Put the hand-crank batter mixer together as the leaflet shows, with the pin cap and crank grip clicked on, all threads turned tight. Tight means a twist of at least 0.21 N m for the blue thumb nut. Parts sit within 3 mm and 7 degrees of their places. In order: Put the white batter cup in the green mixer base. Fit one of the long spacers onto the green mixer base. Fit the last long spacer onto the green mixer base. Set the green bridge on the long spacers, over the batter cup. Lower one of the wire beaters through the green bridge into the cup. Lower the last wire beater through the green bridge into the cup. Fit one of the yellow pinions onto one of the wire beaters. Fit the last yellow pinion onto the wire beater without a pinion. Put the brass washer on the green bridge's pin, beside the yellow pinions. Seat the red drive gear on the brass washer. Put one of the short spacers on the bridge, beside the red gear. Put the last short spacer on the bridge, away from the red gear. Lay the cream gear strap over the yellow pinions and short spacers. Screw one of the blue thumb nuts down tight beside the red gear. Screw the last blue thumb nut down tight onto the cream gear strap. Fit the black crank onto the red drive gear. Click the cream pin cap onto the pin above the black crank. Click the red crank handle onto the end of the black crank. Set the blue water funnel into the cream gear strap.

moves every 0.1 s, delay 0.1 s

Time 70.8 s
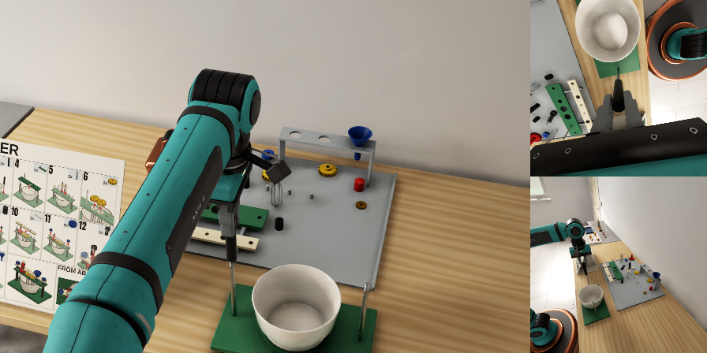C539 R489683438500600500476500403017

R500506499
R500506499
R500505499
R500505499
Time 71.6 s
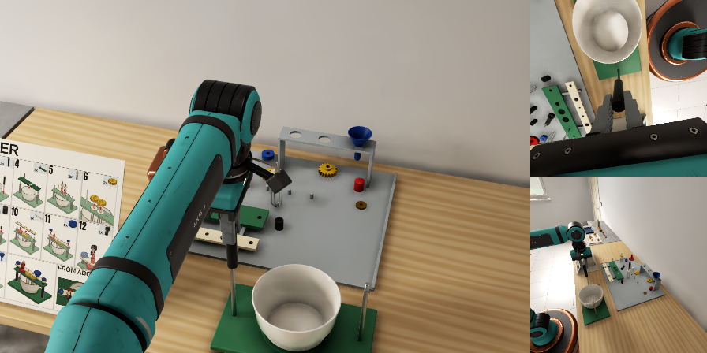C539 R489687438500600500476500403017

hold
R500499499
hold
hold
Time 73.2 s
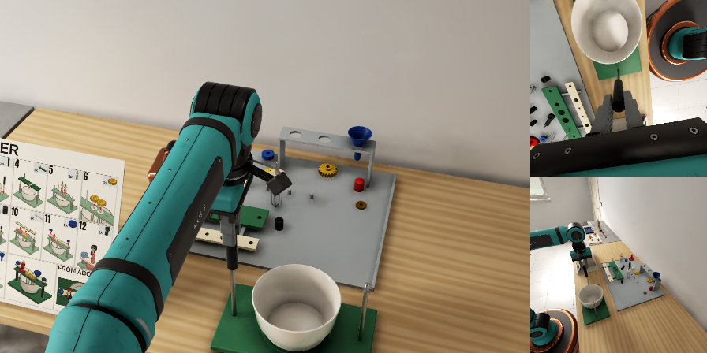C539 R489687438500600500475500403017

R497499499
R497499498
R499499497
R500499496
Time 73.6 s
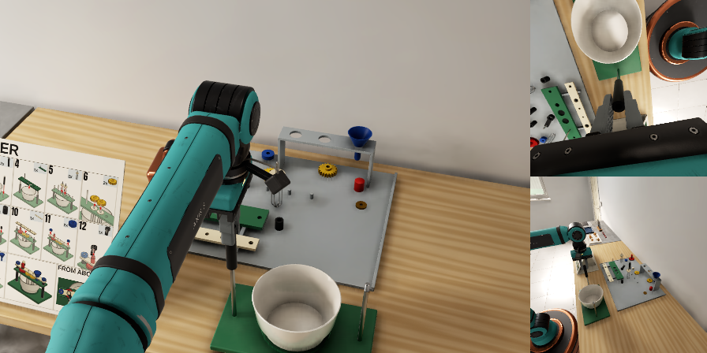C539 R489688438500600499475500403017

R501499497
R501499499
hold
hold
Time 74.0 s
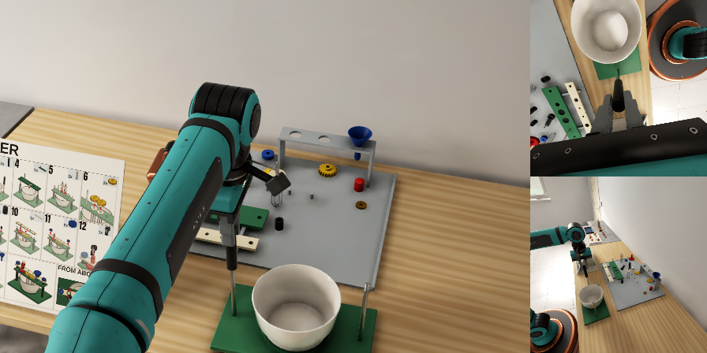C539 R489688438500600500475500403017

hold
R499506499
R499514499
R499524499
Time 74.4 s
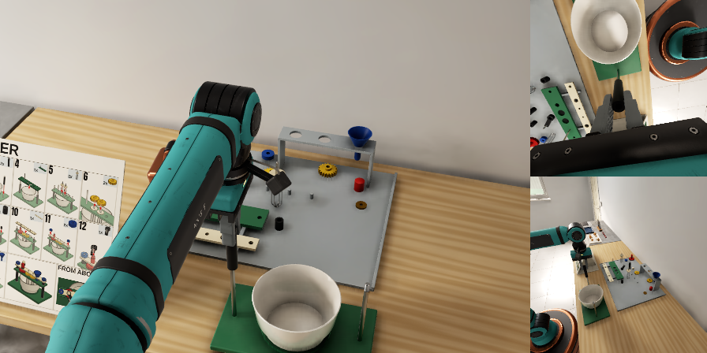C539 R489688438500600500475500403017

R500530499
R500534499
R500536499
R500537499
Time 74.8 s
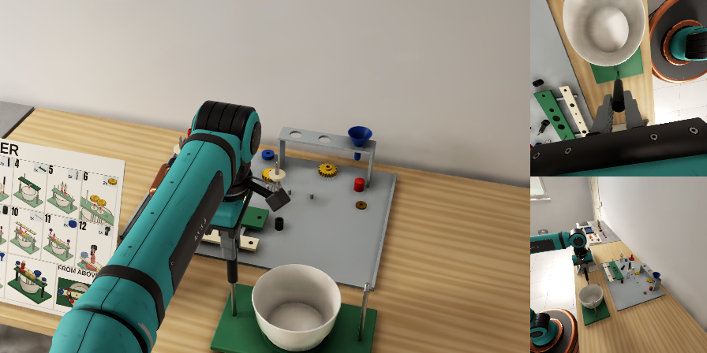C539 R489698438500600499475499403017

R500537499
R500536499
R499535499
R499531499
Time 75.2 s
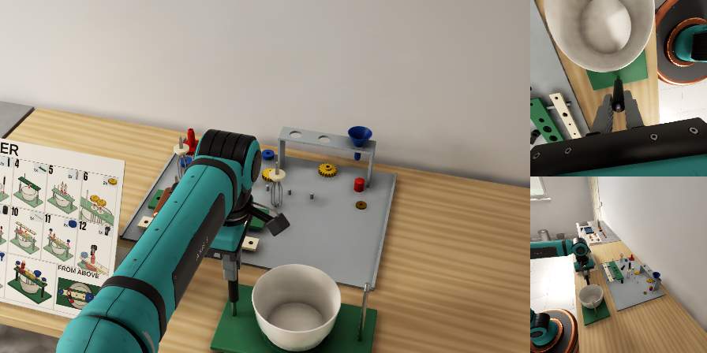C539 R489711438500600499475500403017

R500524499500500500500
R500515499
hold
hold
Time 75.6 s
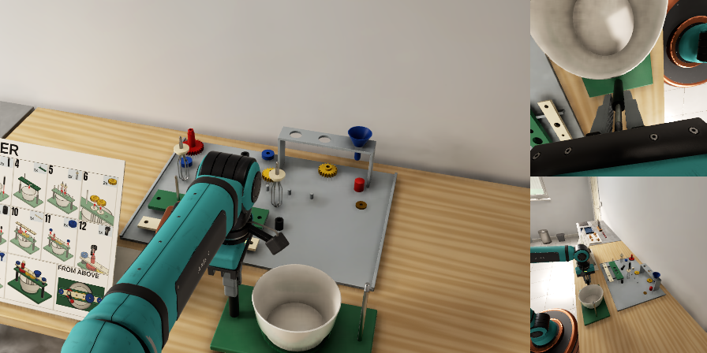C539 R489719438500600499475499403017

hold
R500499499499500500510
hold
hold
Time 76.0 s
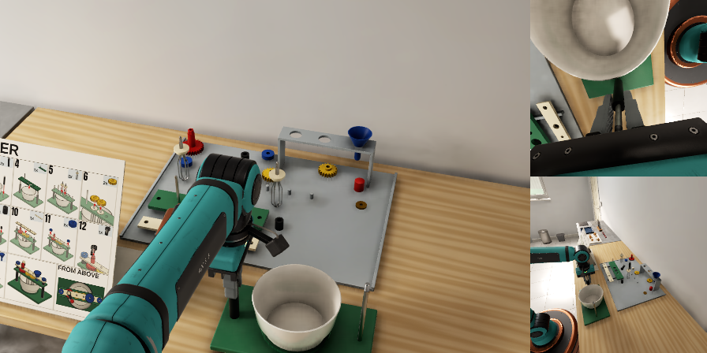C539 R489719438500600499475499403017

hold
hold
hold
hold
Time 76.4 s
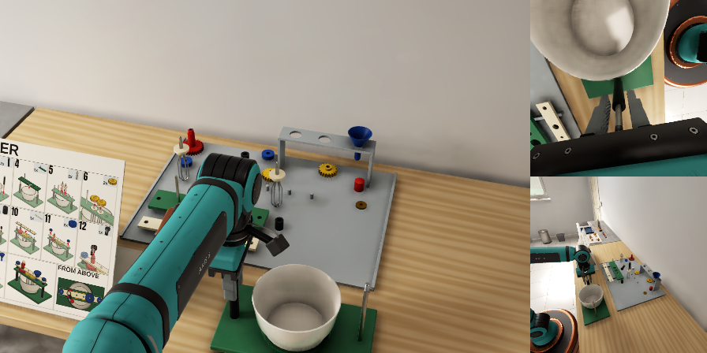C539 R489719438500600499475499403027

R499499499
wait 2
R500490499501500500507
R500480499
R500463500
R500450501
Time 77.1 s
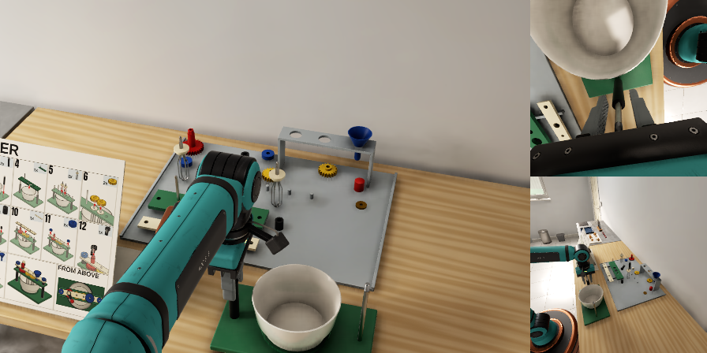C539 R489717438500600499475499403034

R500440508
R500438519
R501452538
R501470556
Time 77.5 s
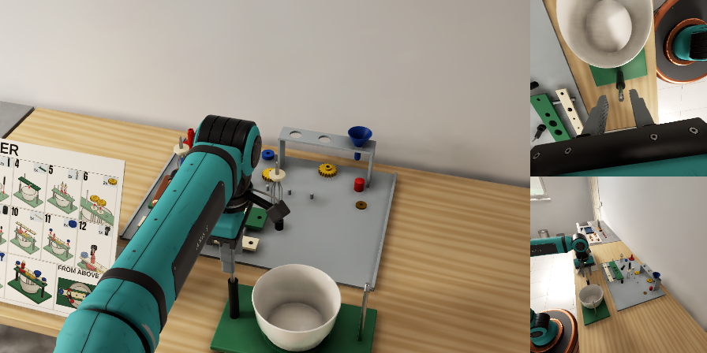C539 R489697441500600500475500403034

R502489569
R502500574
R501505575
R502506575
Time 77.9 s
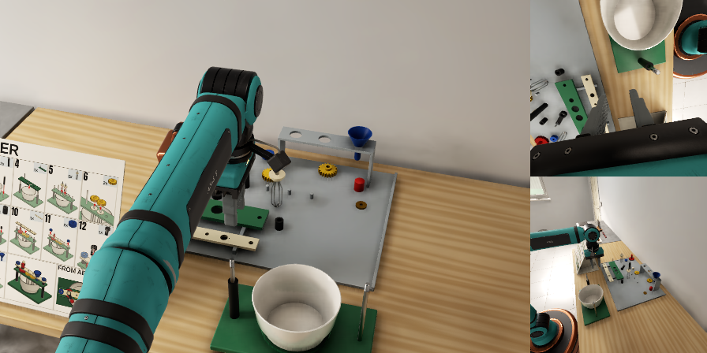C539 R490693463500600499475499403034

R502506575
R502506575
R502507575
R502507575
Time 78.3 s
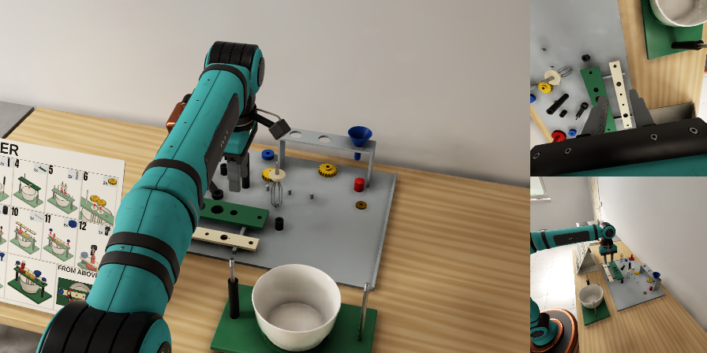C539 R491695488500600499475499403034

R502506575
R502506575501499500500
R502507574
R502512571
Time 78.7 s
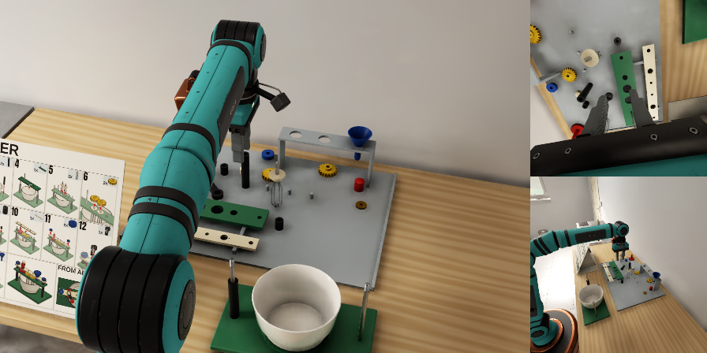C539 R492697509500600499475499403034

R501525554501500500500
R501537535
R500539515
R500531505
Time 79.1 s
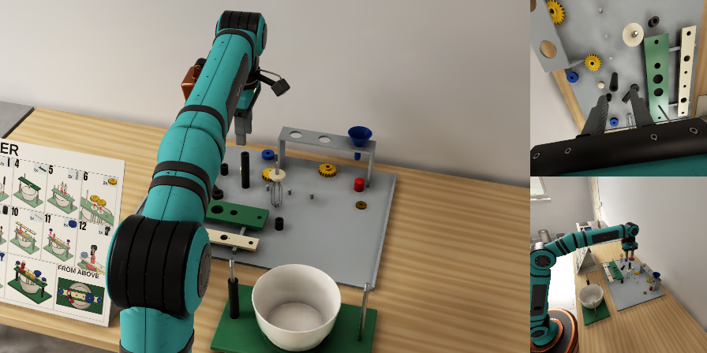C539 R492704529500600499475499403034

R500519500
hold
hold
hold
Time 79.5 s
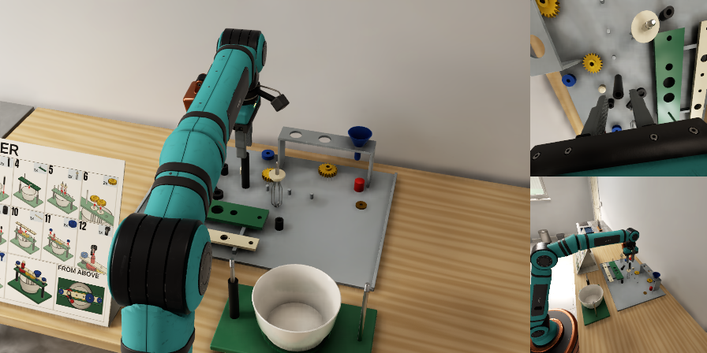C539 R492713531500600500475500403034

R501499499
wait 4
R501499499
hold
hold
R501503498
R501507498
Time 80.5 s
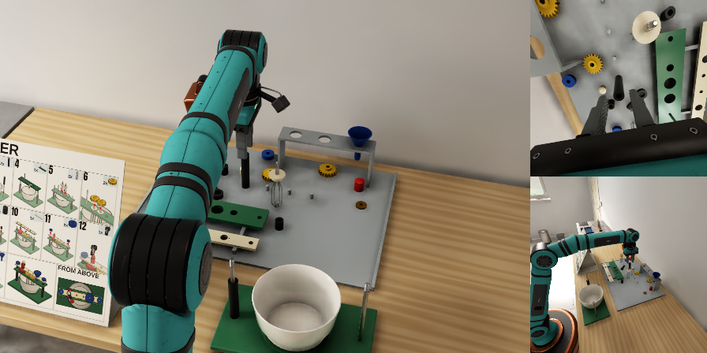C539 R493713531500600500475500403034

R501513498
R500516499
R500516499
R500513499
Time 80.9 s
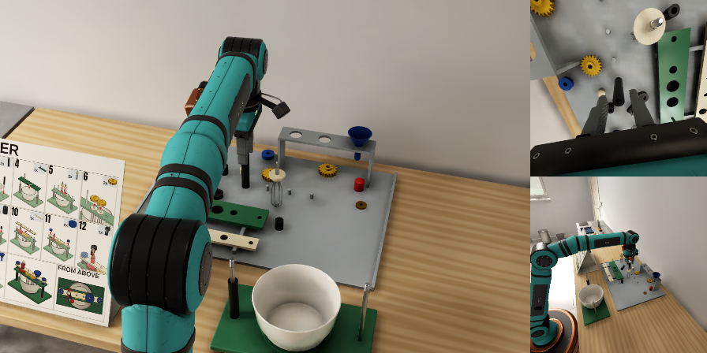C539 R493717530500600500475500403034

R501508498
hold
hold
R500499499
